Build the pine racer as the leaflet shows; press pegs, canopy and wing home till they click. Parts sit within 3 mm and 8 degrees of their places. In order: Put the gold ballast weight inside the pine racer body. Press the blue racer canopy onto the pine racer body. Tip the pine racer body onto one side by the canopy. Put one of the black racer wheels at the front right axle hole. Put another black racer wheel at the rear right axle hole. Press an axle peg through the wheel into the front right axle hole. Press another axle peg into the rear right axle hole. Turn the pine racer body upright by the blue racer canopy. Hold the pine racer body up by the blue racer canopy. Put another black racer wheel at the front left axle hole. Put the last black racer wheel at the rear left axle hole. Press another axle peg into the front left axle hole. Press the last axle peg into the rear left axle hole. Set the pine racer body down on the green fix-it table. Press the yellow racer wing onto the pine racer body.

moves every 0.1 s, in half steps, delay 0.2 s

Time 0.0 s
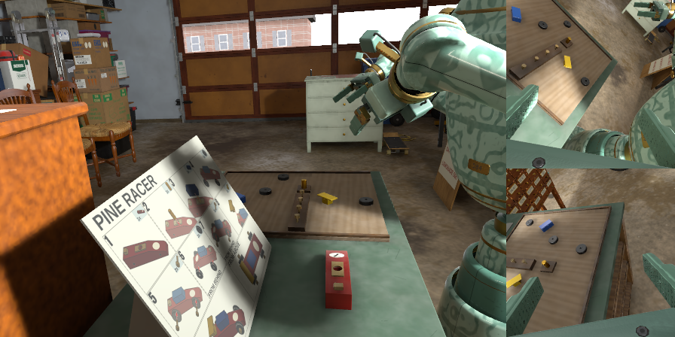C516 R573547592418552478481512597110e664554560 L557530426501549587590462521110e616529345

hold
B498497506
B492491521
B486483537
B483479546
B484480544
B489486530
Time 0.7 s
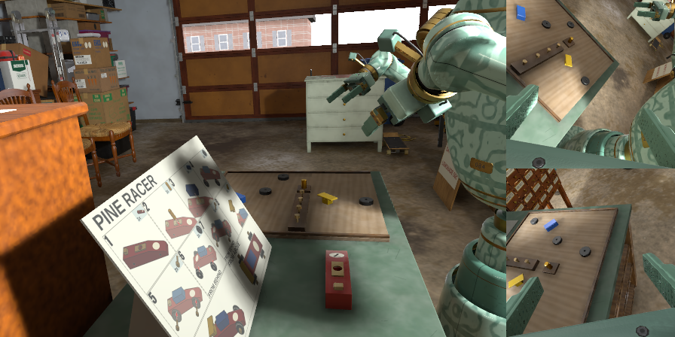C516 R567546591419552472474512596110e661554565 L564530424495549587588462527110e625529347

hold
hold
R500498498 L500500498
hold
hold
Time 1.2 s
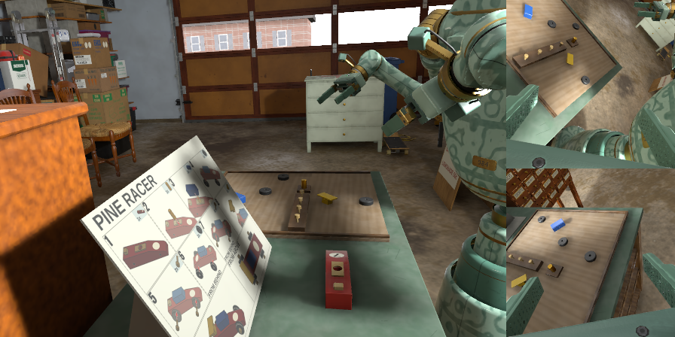C516 R561546589422552466467512594110e655554571 L569531422488549586586462534110e639529351

hold
hold
hold
R498498498500498502500
R492494490500496506500
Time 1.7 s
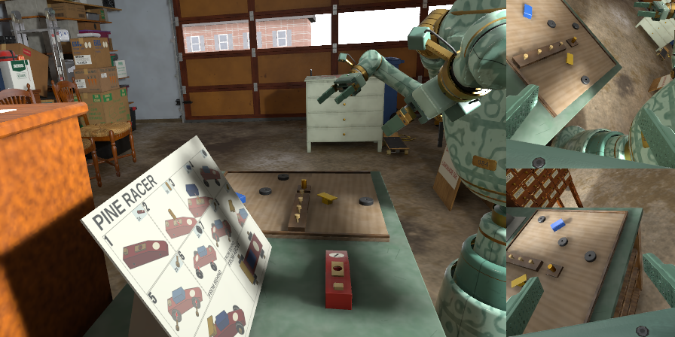C516 R561546590422552466467512594110e655554571 L569530423488549586586462533110e639529351

R486488482502492512500e498500500
R480484474502488516500e500498502
R474478464502484522500e498500502
R468472456502482528500e494502500
R466464450500480534500e494504500
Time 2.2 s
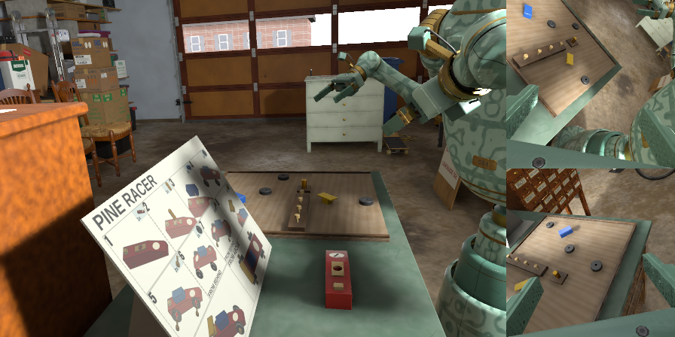C516 R557544585420545461460507591110e655554571 L569530423488549586586462533110e639529351

R467456446498480538500e494504500
R467450442496482542500e492504500
R467442440492484546500e492504498
R469436442486488550500e492506498
R471432446482494550500e492506498
